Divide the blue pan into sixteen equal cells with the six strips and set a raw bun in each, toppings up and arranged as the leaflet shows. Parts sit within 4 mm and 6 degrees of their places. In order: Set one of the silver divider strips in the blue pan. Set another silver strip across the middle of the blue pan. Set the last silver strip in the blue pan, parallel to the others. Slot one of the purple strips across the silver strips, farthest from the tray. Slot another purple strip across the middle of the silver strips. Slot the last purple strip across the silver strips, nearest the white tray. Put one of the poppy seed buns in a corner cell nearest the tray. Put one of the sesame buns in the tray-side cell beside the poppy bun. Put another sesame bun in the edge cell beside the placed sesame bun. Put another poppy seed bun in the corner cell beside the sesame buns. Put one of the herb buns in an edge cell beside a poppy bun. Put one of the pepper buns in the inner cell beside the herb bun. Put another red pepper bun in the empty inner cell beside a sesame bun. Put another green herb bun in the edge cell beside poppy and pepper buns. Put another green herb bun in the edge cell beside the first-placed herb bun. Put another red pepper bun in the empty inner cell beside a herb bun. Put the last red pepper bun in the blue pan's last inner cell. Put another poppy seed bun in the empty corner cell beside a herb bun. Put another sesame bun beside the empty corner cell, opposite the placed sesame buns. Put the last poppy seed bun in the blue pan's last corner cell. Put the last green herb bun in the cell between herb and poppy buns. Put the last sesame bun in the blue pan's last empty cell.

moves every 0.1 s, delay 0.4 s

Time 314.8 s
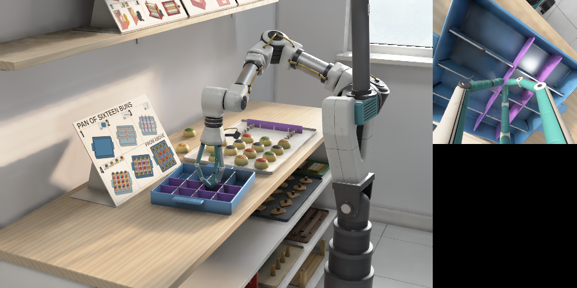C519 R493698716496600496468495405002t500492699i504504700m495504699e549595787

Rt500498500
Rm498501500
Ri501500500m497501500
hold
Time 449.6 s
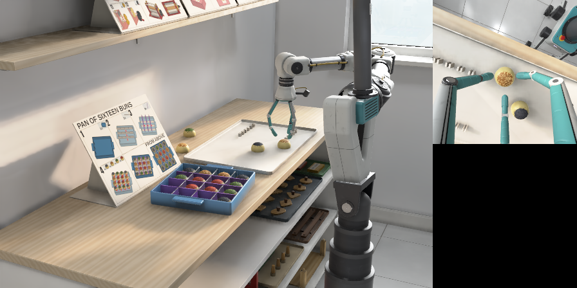C519 R566692832500600500443500418057t500466700i530518700m470518700e658618831

R500511499t500502500i498499500m502499500
hold
R500502499
hold
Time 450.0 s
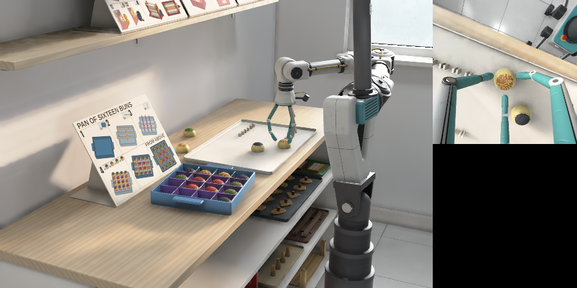C519 R566697832500600500443500418056t500466700i530517700m470517700e658619832

Rt500503500i497498500m503498500
Rt500505500i495497500m505497500
Rt500505500
Rt500501499i498499499m502499499
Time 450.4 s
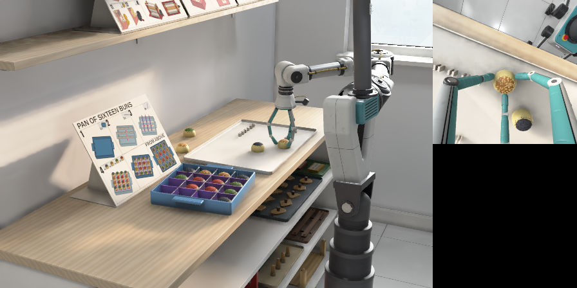C519 R566700832500600500443500418051t500468700i528516700m473516700e658620832

Rt500505499i493496498m507496498
Rt500507498i490494497m510494497
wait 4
R500498498
hold
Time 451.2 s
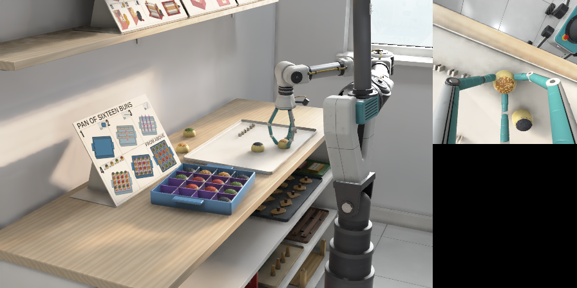C519 R566700832500600500443500418043t500472699i525514700m476514699e658620832

hold
R500491498
R500483498
R499470496
R496462492e498488499
R489464482e490483501
R480472470e481478503
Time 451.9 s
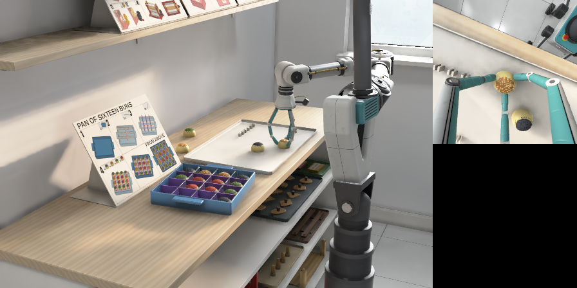C519 R566700832500600500443500418042t500472699i524514699m476514699e658620832

R471484457
R464492448
R460497441
R459498439e445473502
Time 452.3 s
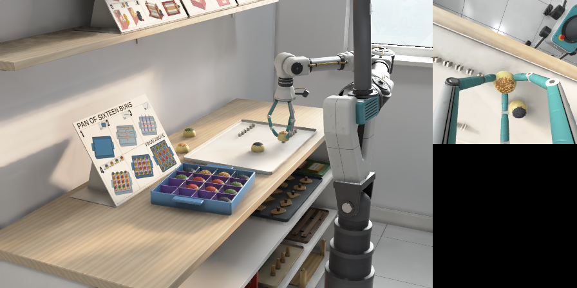C519 R565690830500600500443500418042t500472699i524514699m477514699e657616832

R459499438e443473499
R459498439e440474495
R458498439e438477492
R458499439e437481489
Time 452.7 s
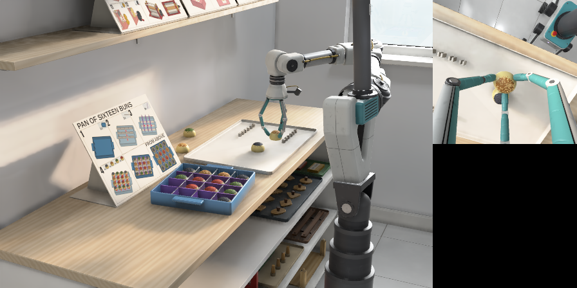C519 R554686815500600501443501418042t500472699i523513699m477513699e643608833

R459499439e436484485
R459499439t500506499i494495498m506495498e436486481
R459499438e437486477
R459499439e437489473
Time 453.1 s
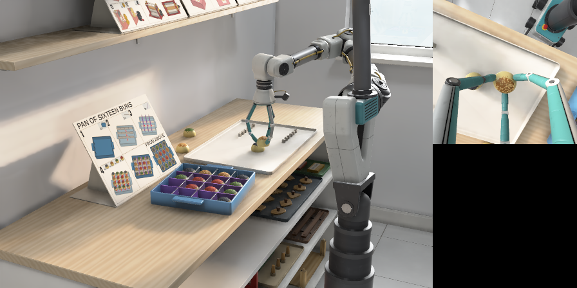C519 R541686796501600501443501418041t500472699i523513699m477513699e622598832

R458499439e439491470
R459499439e441494467
R459499438e443496464
R459498438e444500461
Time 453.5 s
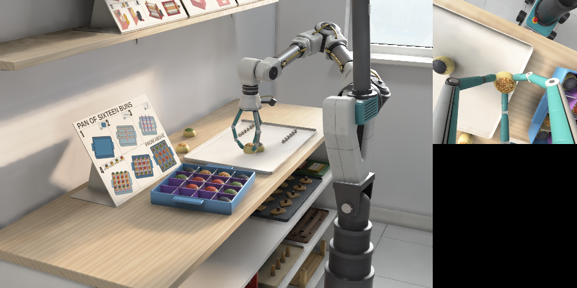C519 R528686779501600501443501418041t500473699i523513699m477513699e600592826

R459498439e447502459
R459499439e449504456
R459499439e453504454
R459499439e455506451
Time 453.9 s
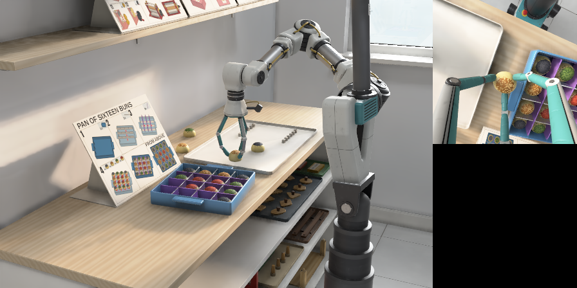C519 R513686757501600500443501418041t500473699i523512699m477513699e579589815

R459499439e458508449
R459499439e460509445
R459499439i494497499m506494498
R459499439
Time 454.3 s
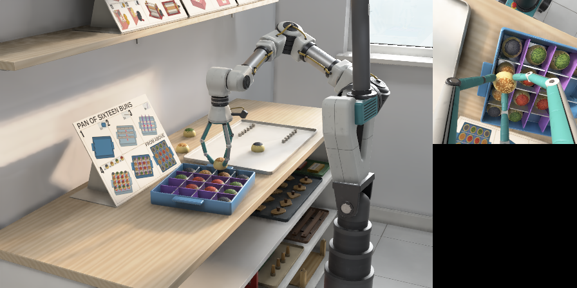C519 R499686738501600500443501418041t500473699i523512699m477513699e561589800

R461500442
R464499447e475515444
R473499459
R481499471m508496498
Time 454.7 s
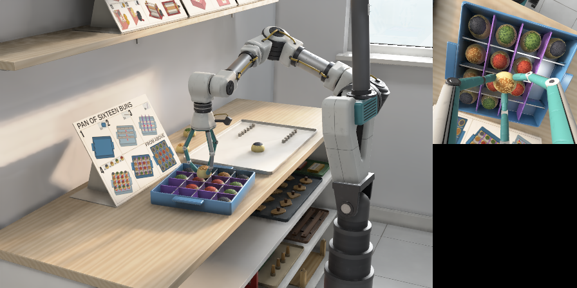C519 R485686718501600500443501418041t500473699i523512699m477513699e547592782

R490499484
hold
hold
R501498499500500501500
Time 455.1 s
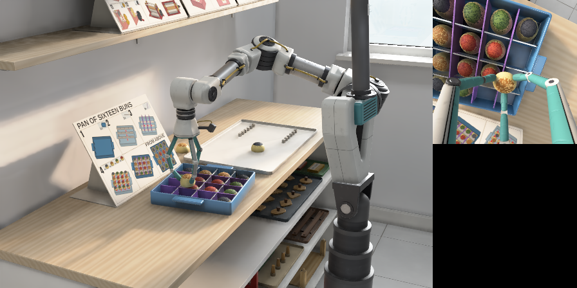C519 R473686701501600500443501418040t500473699i523513699m476512699e538597764

hold
hold
R502502500
R503505500
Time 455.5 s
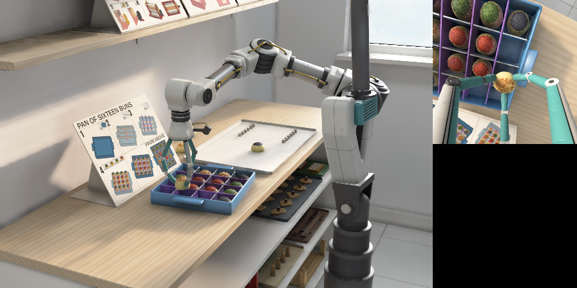C519 R470686697501600500443500418040t500473699i523513699m477513699e537598759

R504510501
R504513501
R503516501
R502516501
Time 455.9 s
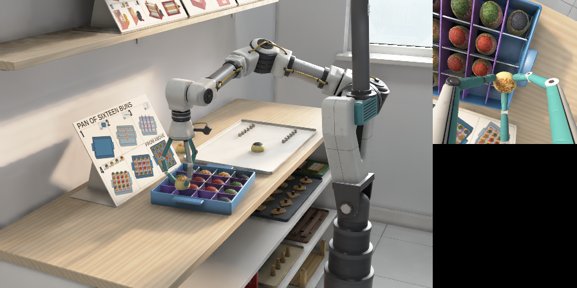C519 R470686697500600500443500418040t500473699i523513699m477513699e537598759

R502514500
R501510499t500504499i496497499m505497499
R501505499t500501500i498499500m502499500
Rt500499500i501500500m499500500
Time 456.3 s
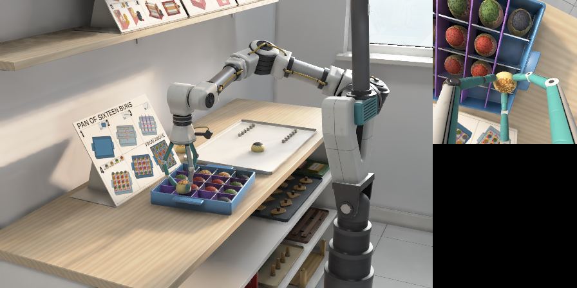C519 R471690698500600500443500418040t500473699i523513699m477513699e536600760

Rt500498500i501501500m499500500
Rt500498500i502501500m498501500
Rt500497500i503502500m497502500
Rt500497500
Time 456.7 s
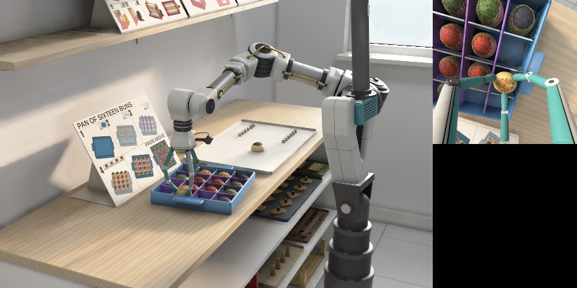C519 R471694698500600500443500418041t500473699i523513699m476513699e536602761

Rt500497500
Rt500497500
hold
R501499500t500497501
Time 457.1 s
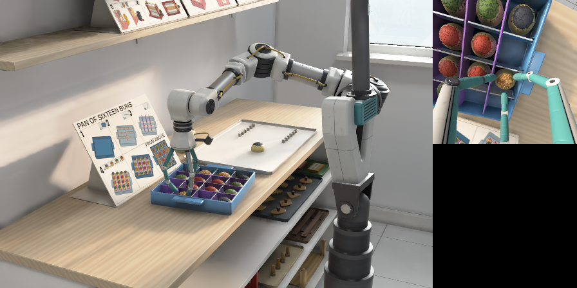C519 R471694698500600500443500418045t500472699i525514699m475514699e536602761

hold
R502500501t500497501
R502500501
Rt500496501
hold
Rt500495501
hold
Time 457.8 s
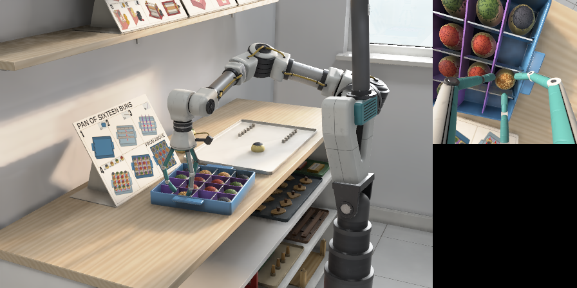C519 R471694698500600500443500418048t500470699i526515699m473514699e536602761

R501496501t500491501i503502500m497502500
R502490502t500489501e502493500
R505484508t500488501i503502500
R511481518500499500500t500499500m499501500
R519483532500498500500t500504500
R527490546500497500500t500506500m500501500e520487548
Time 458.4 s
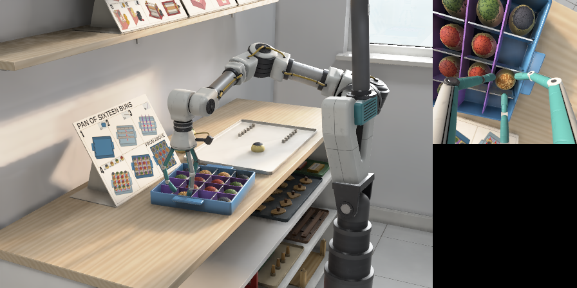C519 R472694698500600500443500418051t500468699i528516699m472515699e536602761

R532495556500497500500e527488558
R535499562500496500500e531491561
R536500563500496499500e534494560
R536501564500496499500e536496557
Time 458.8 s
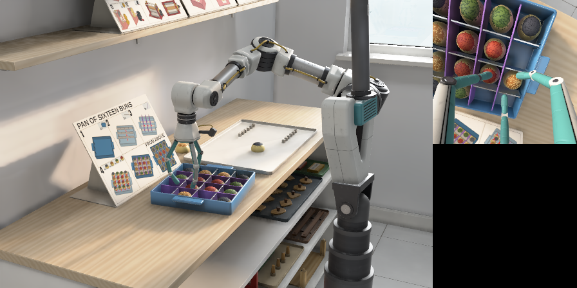C519 R475689705500600500444500417057t500463700i530517699m470517699e539598766

R536501564500496499500e540496555
R536501563500496499500e543498553
R536501563501496500500e545500550
R535501562501496500500e547502547
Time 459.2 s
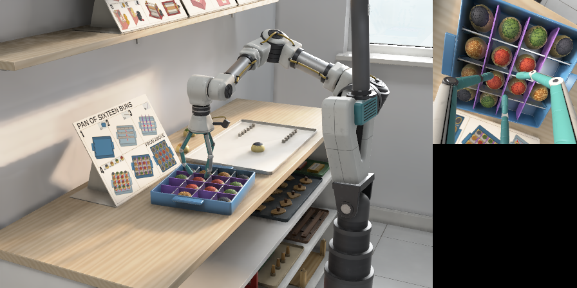C519 R486689725499600500448500415056t500466700i530517699m471517699e548594785

R535501562501496499500e549503544
R535501563500496499500e552505542
R535500563500496499500e553508539
R536500563501496499500e555509536
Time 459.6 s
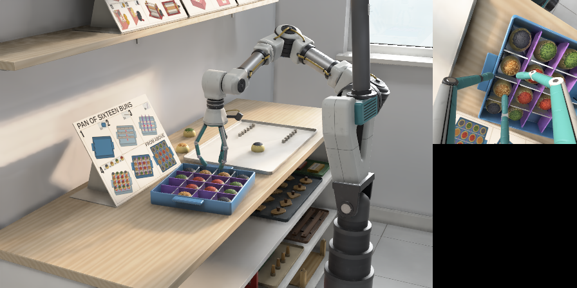C519 R498689746499600500452499412056t500466700i530517699m471517699e562592803

R536500562501496500500e557511533
R535501563501496500500e558511529
R535501562500496500500e559513526
R535501563500496499500e557515522
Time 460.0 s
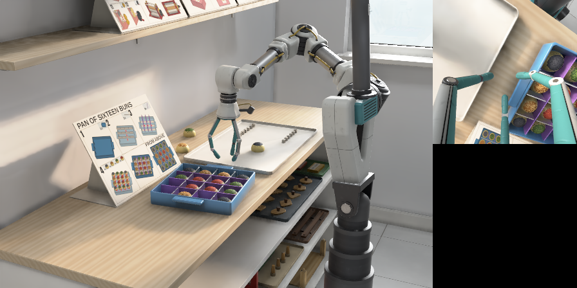C519 R509690767499600499456499410056t500466700i530517699m471517699e579593817

R536500563501496499500e557517519
R535500563501496499500e557517516
R535501561501497500500e554517512
R532500557501497500500e549517509
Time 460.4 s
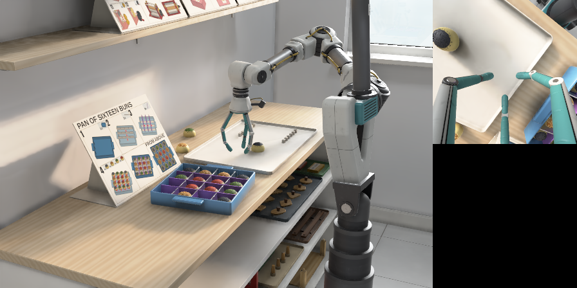C519 R521690787499600499460499408056t500466700i530517699m471517699e599597827

R528500548501497500500e541515506
R520500535e529510503
R513500522
R506499510
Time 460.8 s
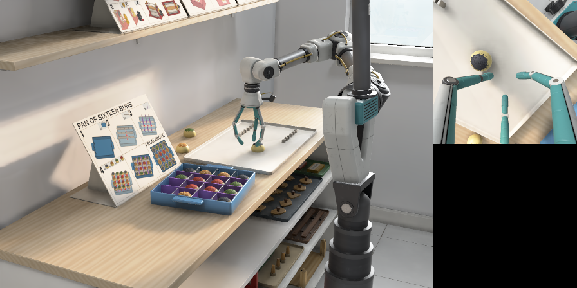C519 R532691808499600499464499407056t500466700i530517699m471517699e617602833

hold
hold
hold
hold
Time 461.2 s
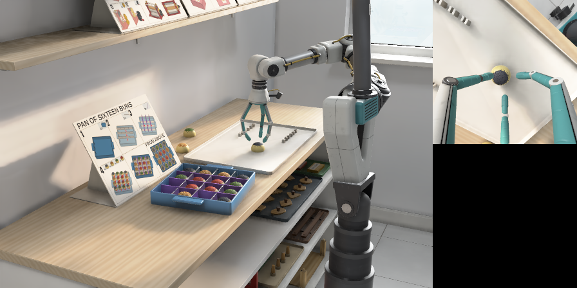C519 R539691820499600500466499406056t500466700i530517699m471517699e629605834

hold
hold
R500498497
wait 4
R500502500
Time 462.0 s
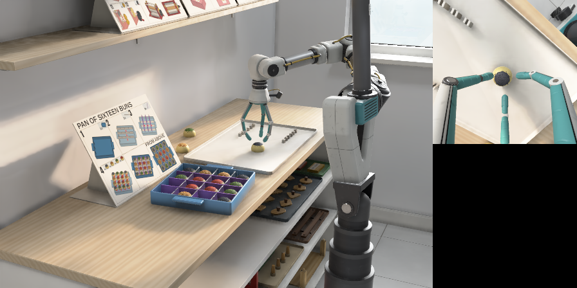C519 R539691821500600500466500406056t500466700i530517699m471517699e629605834

R500505501
R500510503
R500514504
R500516503
R500517502t500502499i498499500m502499500
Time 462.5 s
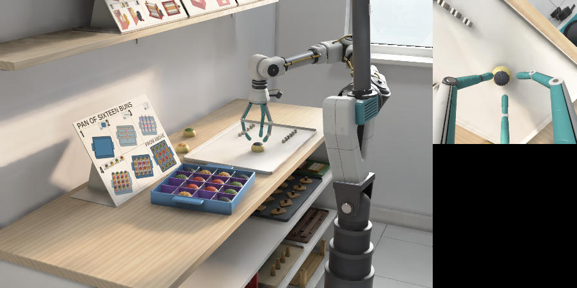C519 R539691820500600500466500406056t500466700i530517699m471517699e629605834

R500515500t500505499i494497499m505497499
R500511499t500502500i498499500m502499500
R500506499t500504499i496498499m504498499
Rt500499501i502501501m498501501
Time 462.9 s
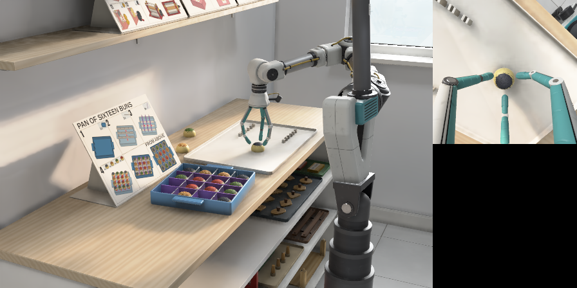C519 R539696822500600500466500406056t500466700i530517699m471517699e629607835

Rt500499500
Ri501501501m501499501
Rm504497500
Rm505497500
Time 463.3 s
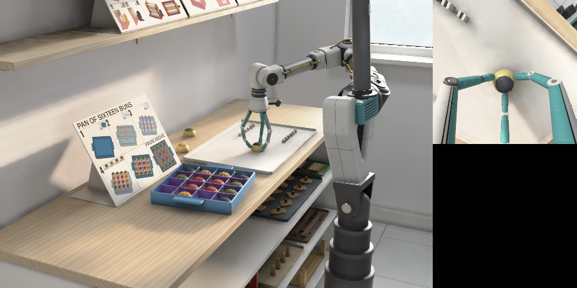C519 R539700822500600500466500406047t500470699i526515699m474515699e628609835

Rm505497500
Rm505497500
Ri498499499m502499499
Rt500505499i493496498m506497498
Rt500508498i490494497m508495497
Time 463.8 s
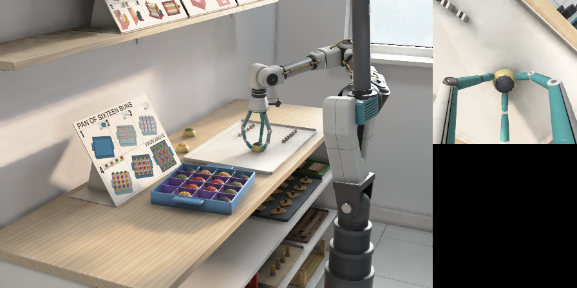C519 R539700822500600500466500406048t500468699i527516700m476514700e628609835

hold
Rm508496498
Rt500506499
hold
hold
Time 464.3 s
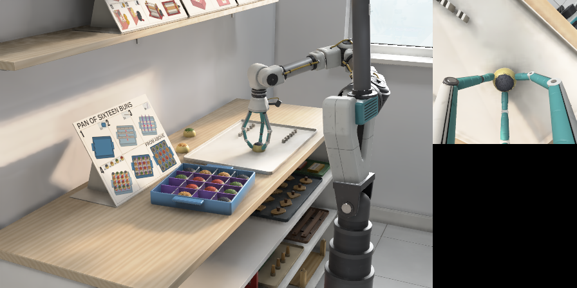C519 R539700822500600500466500406043t500469699i526515699m480512699e628609835

R500492498
R500484498
R499470496
R496461492500499500500e499483496
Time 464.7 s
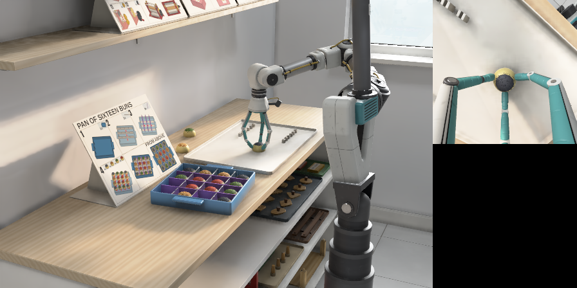C519 R539700822500600500466500406042t500470699i525515699m480512699e628609835

R488463481
R479472468500498499500i492497499m507495498
R469485453500497499500
R462492444500496499500e450484491
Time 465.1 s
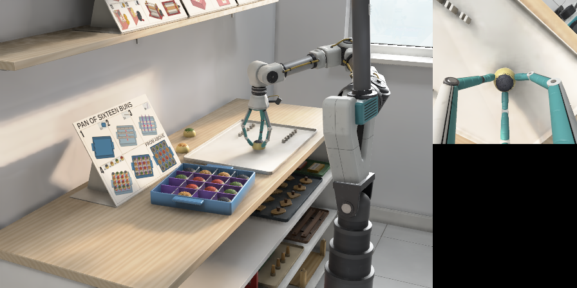C519 R539697822500600500466500406041t500471699i525514699m480512699e629608835

R459497439500496500500e445485488
R458498437500496500500e441486484
R458499437500496500500e442489482
R458499437499496500500e443490479
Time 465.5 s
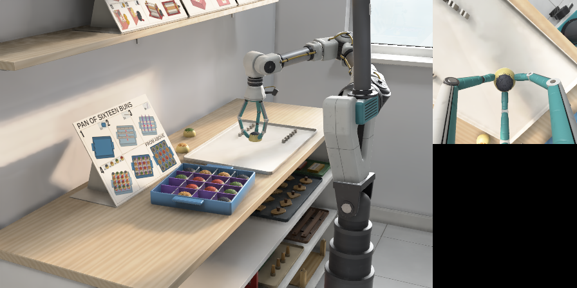C519 R533687814500600500468500405041t500471699i524514699m480511699e622602833

R458499437499496500500
R458499437499496501500
R458499437500496501500e443498469
R459499437500496501500e445497465
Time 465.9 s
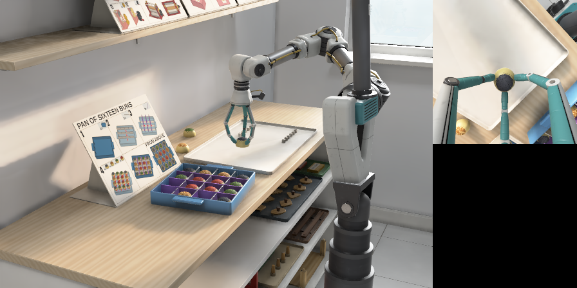C519 R519686795500600501472501404040t500471699i523514699m480511699e602596828

R459498437500496501500e446499462
R458498436500496500500e448501459
R458499437500496500500e449504456
R458499437499496500500e452506454
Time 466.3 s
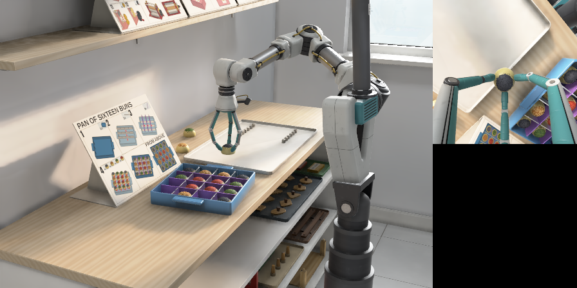C519 R505686775501600500477500403040t500471699i523514699m480511699e582594819

R458499437499496501500e453509451
R458499437499496501500e457510449
R459499437500496501500e458513445
R459499437500496501500e461513441
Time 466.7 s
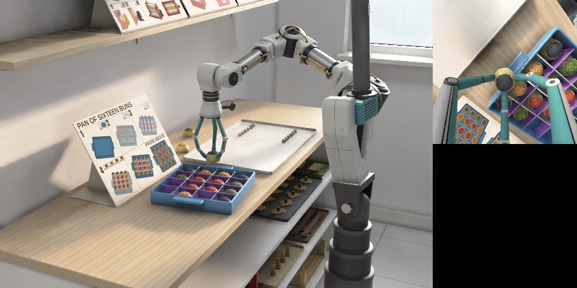C519 R493686757501600500481501402040t500471699i523514699m480511699e564594805

R458499437500496501500e464515437
R459499437500497501500e467518434
R461499440500497501500e472519433
R464499445500497501500e477519434
